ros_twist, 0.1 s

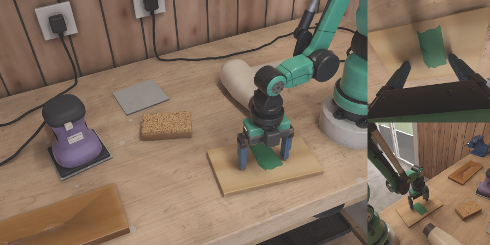R 236 20 29, 0 0 -100, -99 14 0, 76. Camera 534 471 582, -23 -72 -65, -93 36 -8

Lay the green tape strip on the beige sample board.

twist: {linear: {x: 0.000, y: 0.000, z: 0.010}, angular: {x: 0.00, y: 0.00, z: 0.00}}
gripper: {position: 0.076}
